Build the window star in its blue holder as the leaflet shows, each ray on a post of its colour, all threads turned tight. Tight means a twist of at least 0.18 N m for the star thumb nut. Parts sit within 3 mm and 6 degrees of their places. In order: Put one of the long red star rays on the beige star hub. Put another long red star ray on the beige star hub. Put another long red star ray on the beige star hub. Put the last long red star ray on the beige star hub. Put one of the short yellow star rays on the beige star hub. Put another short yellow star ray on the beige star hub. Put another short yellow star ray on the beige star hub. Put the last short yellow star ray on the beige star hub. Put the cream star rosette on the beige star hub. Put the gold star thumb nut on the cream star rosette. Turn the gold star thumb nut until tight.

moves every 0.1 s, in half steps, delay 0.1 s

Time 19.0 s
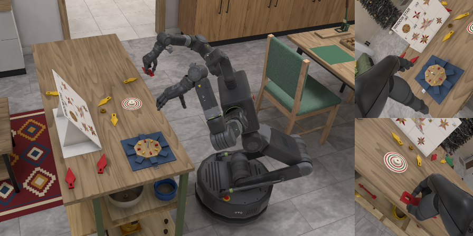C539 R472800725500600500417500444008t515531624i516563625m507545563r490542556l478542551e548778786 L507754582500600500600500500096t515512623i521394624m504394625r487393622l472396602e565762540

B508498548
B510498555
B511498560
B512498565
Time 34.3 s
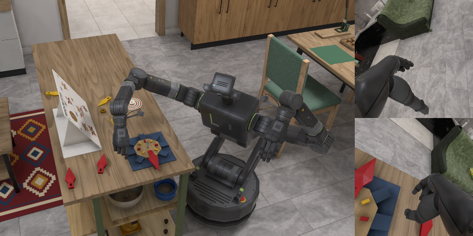C539 R452810559500600501510501401026t515519624i515575626m507544574r490540566l479539559e459767659 L605753517500600500554500584096t515512623i521394624m504394625r487393622l472396602e672762542

R446496479498596502500e507488470
R446498479500596502500e510488452
R444498479500596502500e518478438
R446502479500598502500e522482423
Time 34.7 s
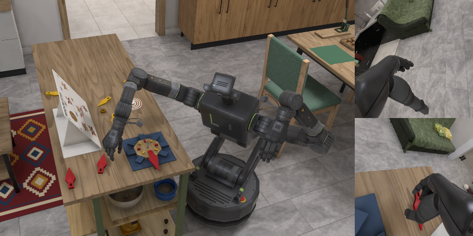C539 R441810555501600500448501415026t515519624i515575626m507544574r490540566l479539559e460766655 L605754517500600500554500584096t515512623i521394624m504394625r487393622l472396602e672762542

R446504479500598502500e526490411
R448508480502592502500
R452512482502584502500
R464520488503566504500
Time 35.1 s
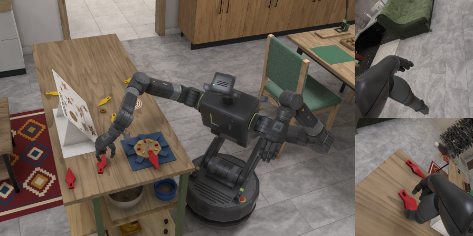C539 R429811551501600499407501464026t515519624i515575626m507544574r490540566l479539559e464763640 L605754517500600500554500584096t515512623i521394624m504394625r487393622l472396602e672762542

R479530493502544502500
R490528500502522502500
R496516501
hold
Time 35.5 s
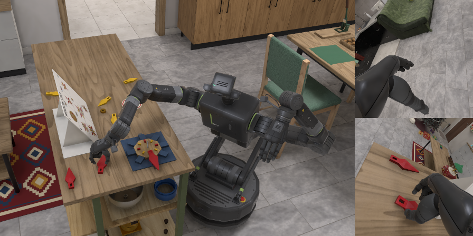C539 R424816549501600500400501497026t515519624i515575626m507544574r490540566l479539559e468766628 L605754516500600500554500584096t515512623i521394624m504394625r487393622l472396602e672762542

hold
hold
R501512504
R503526504498500500500
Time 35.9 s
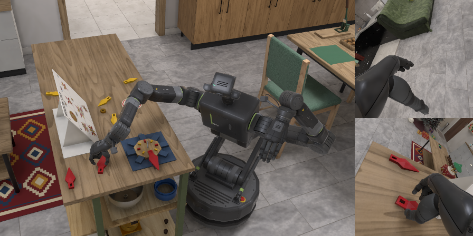C539 R424817549500600501400500498026t515519624i515575626m507544574r490540566l479539559e468767627 L605754517500600500554500584096t515512623i521394624m504394625r487393622l472396602e672762542

R503536504
R501534504t500503500i500496500
R501526504t500505500i500494500e499506496
R500518502i500494500
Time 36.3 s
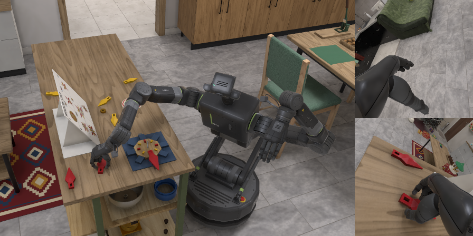C539 R424824549500600500400500498024t515520624i515573626m507544574r490540566l479539559e467769628 L605754517500600500554500584096t515512623i521394624m504394625r487393622l472396602e672762542

R500506502t500505500i500494500
R500502502t500504500i500494500
Rt500504500i500494500
Rt500505500i500493500
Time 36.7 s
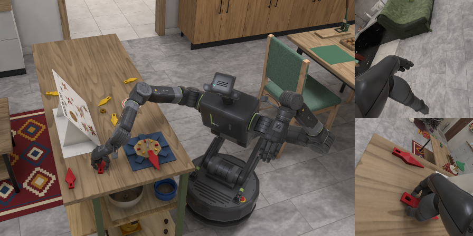C539 R424825549500600500400500498015t515525625i515566626m507544574r490540566l479539559e467769628 L605753517500600500554500584096t515512623i521394624m504394625r487393622l472396602e672762542

Rt500505500i500493500
Rt500501500
Rt501512496i502485495m500500499r500500499l500500499
R502490502t503525491i505473488m500500497r500500497l500500497
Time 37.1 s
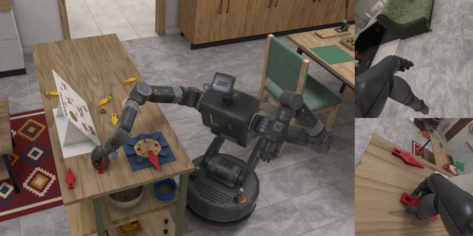C539 R424825549500600500400500498011t515527625i515563627m507544574r490540566l479539559e467769628 L605754517500600500554500584096t515512623i521394624m504394625r487393622l472396602e672762542

R502470502t504536485i507466482
R507440507t504536485m500500497r500500497
R519416517t504537484m500500497r500500497l501501498
R540420534500490500500m500500497l501501498
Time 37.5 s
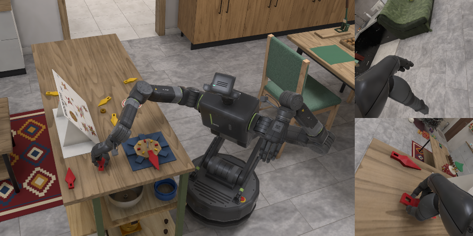C539 R425819549500600500400500498009t515528624i516560625m507544571r490540563l479539556e467767628 L605754516500600500554500584096t515512623i521394624m504394625r487393622l472396602e672762542

R566450554500472500500m500500497r500500497l501501498e483464580
R580482566502448500500t505535485m500500497r500500497l500500498e465492607
R577496564502424498500e457520621
R568498556500408498500m500500497r500501497l500500498e461538618
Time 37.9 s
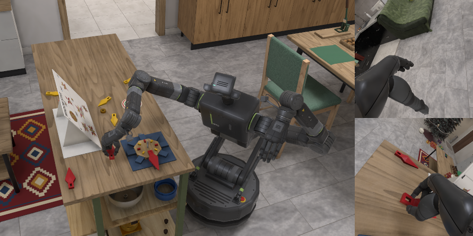C539 R438810559499600500404499474009t514528624i516560625m507544567r491540559l479540554e464761643 L605753517500600500554500584096t515512623i521394624m504394625r487393622l472396602e672762542

R559500549500400498500e471540608
R556498543500398500500m500500497l500501498
R554496542500398500500
R554500542500396498500m500501498r499501499
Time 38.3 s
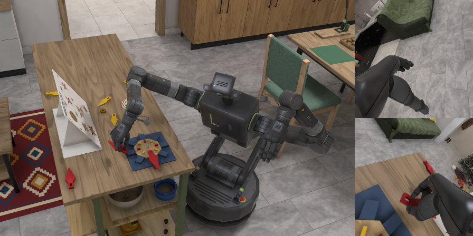C539 R450810568499600500440500420009t515528624i516560625m507544564r491541557l479541552e459769665 L605753517500600500554500584096t515512623i521394624m504394625r487393622l472396602e672762542

R551502540500396498500
R549504539500400498500e495532531
R546508535500406498500e497522517
R537514530498422498500
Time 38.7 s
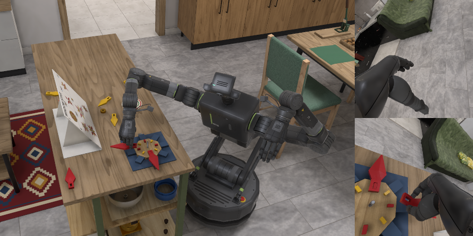C539 R460811576499600501504501400010t515528624i516560625m507545563r490542556l478541551e457777675 L605753517500600500554500584096t515512623i521394624m504394625r487393622l472396602e672762542

R526526522500444498500
R514526512500468498500
R507518507
R503504504500496500500t506536484r500501499
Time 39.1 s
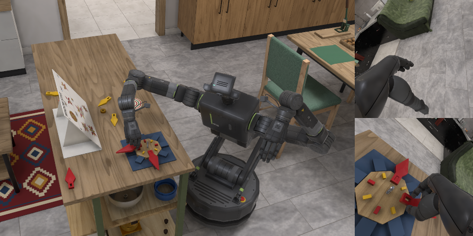C539 R464815579500600500537500407010t515528624i516560625m507545563r490542556l478541551e456781677 L605754517500600500554500584096t515512623i521394624m504394625r487393622l472396602e672762542

R502498502
hold
hold
hold
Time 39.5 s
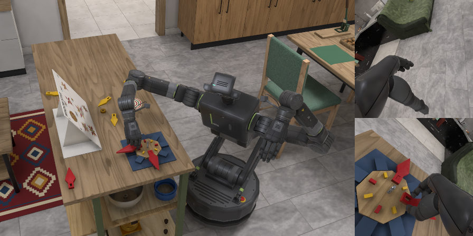C539 R464816579500600500538500408009t516529624i516561626m507545563r490543556l478541551e456781677 L605753517500600500554500584096t515512623i521394624m504394625r487393622l472396602e672762542

hold
R502498500
hold
hold
hold
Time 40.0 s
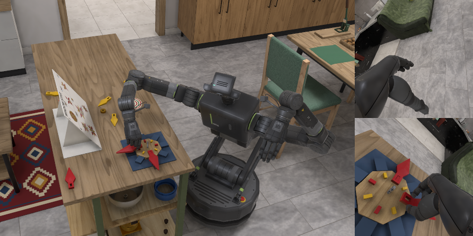C539 R465816579500600500538500408009t516529624i516561626m507545563r490543556l478541551e456781676 L605754517500600500554500584096t515512623i521394624m504394625r487393622l472396602e672762542

R500502500500502500500
R500506500
R500508500500502500500
R500510500t504535485
R500512502
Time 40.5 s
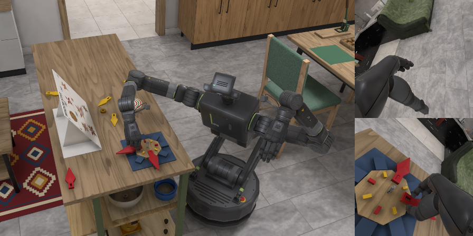C539 R464817579500600500537500407009t516529624i516561626m507545563r490543556l478541551e456781676 L605754517500600500554500584096t515512623i521394624m504394625r487393622l472396602e672762542

R502512502
R502506502
hold
hold
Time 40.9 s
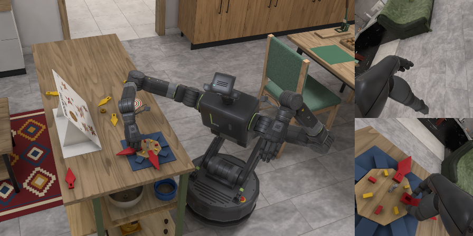C539 R464819579500600500537500407009t516529624i516561626m507545563r490543556l478541551e456782677 L605753517500600500554500584096t515512623i521394624m504394625r487393622l472396602e672762542

R502502502
R502504502t503527490i505474489
R502504502t501510498i502491498
Rt500499500i500501500
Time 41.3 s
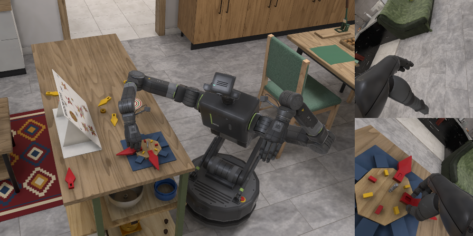C539 R465820579500600500537500407010t516528624i515561626m507545563r490543556l478541551e456783677 L605753517500600500554500584096t515512623i521394624m504394625r487393622l472396602e672762542

R500500502t500499500i500501500
Rt500499499i499501499
Rt500498500i499502500
Rt500495500i500506500m500500502r500499501l500499501
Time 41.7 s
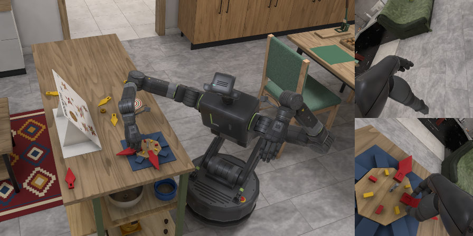C539 R465820579500600500537500407013t516526624i515563626m507545563r490543556l478541551e456783677 L605753517500600500554500584096t515512623i521394624m504394625r487393622l472396602e672762542

Rt500490500i500513500r500497503l501498503
Rt500493500i500515499m500499507r500498506l500498505
Rt500497500i500513499m499500506
R502494502i500506499m499500506r500500503
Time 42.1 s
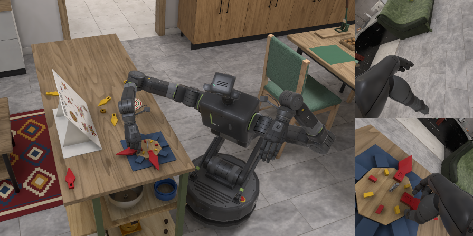C539 R465821579500600500537500407027t516518624i515576625m507544567r490540560l478539555e456783677 L605754517500600500554500584096t515512623i521394624m504394625r487393622l472396602e672762542

R502478502i500499500m500499505r500501504l501500502
R497460505498502500500i500496501m500499504l501500502
R479446510500512500500i500496501
R457442519500524500500r500500502l500500502e506484513
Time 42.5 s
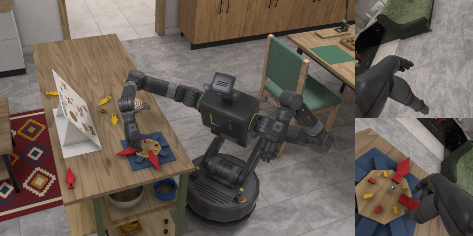C539 R464816579500600500536500407027t516519624i515577625m506544573r490541564l479539557e456782677 L605754517500600500554500584096t515512623i521394624m504394625r487393622l472396602e672762542

R428448532500540500500l500500502e507492529
R408460542500552500500i500499500r500499501e508498535
R396468546500558500500
R394476546500560500500
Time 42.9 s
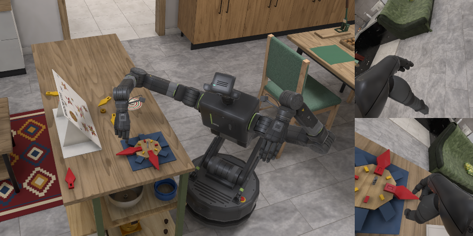C539 R449807586500600500508500400026t516519624i515575626m506544574r490540566l479539559e457781682 L605753517500600500554500584096t515512623i521394624m504394625r487393622l472396602e672762542

R390476545500562502500
R394476544500560502500
R403476540500554502500
R415480538500548502500
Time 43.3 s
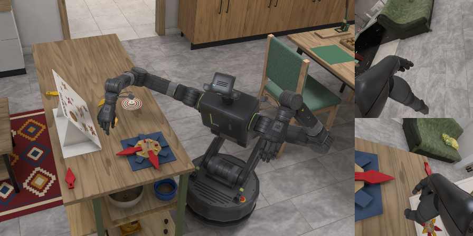C539 R428803594501600499468500405026t516519624i515575626m506544574r490540566l479539560e458782687 L605753517500600500554500584096t515512623i521394624m504394625r487393622l472396602e672762542

R434484529502538502500
R455488520502526502500
R477492510500514502500
hold
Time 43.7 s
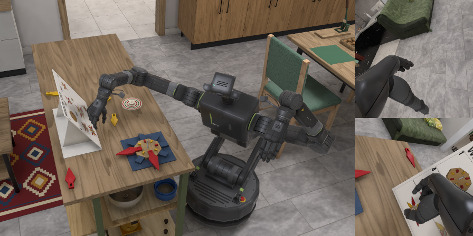C539 R416800600500600500446500416026t516519624i515575626m506544574r490540566l479539560e458781686 L605753517500600500554500584096t515512623i521394624m504394625r487393622l472396602e672762542

hold
hold
hold
B501501501
B508506510
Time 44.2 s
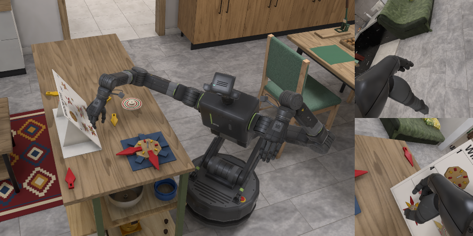C539 R415800600500600500445500416026t516519624i515575626m506544574r490540566l479539560e458782686 L605753517500600500554500584096t515512623i521394624m504394625r487393622l472396602e672762542

B519516525
B530526541
B539534553
B543537558
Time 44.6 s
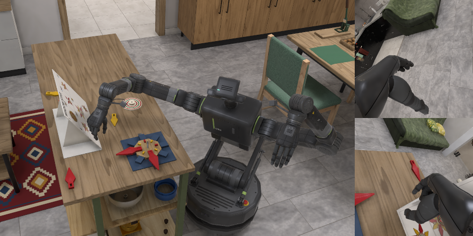C539 R423800573500600499453500412026t516519624i515575626m506544574r490540566l479539560e458781668 L619753507500600500547500589096t515512623i521394624m504394625r487393622l472396602e681762538

B541536557
B536532550
B528525539
B516514523
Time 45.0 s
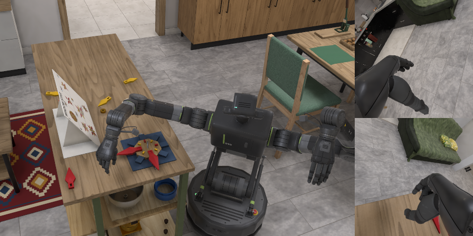C539 R443800523499600500468500405026t516519624i515575626m506544574r490540566l479539560e462782622 L647754489500600500532500595096t515512623i521394624m504394625r487393622l472396602e703762531

hold
hold
hold
hold
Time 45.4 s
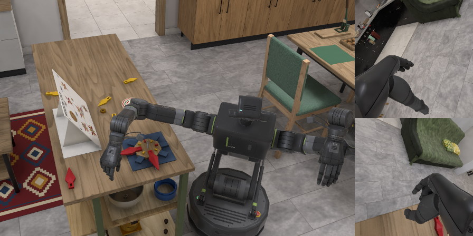C539 R446800518500600500470499405026t516519624i515575626m506544574r490540566l479539560e465782612 L651753488500600500530500596096t515512623i521394624m504394625r487393622l472396602e709762530

hold
hold
hold
hold
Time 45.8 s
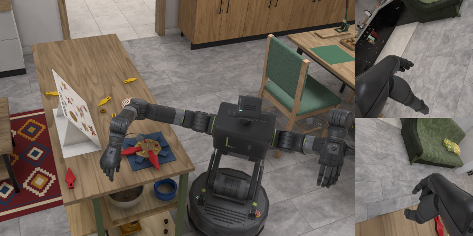C539 R446800517500600500470500405026t516519624i515575626m506544574r490540566l479539560e464782611 L651754487500600500529500596096t515512623i521394624m504394625r487393622l472396602e709762530

hold
hold
R482502503500510500500
R459504507500522500500
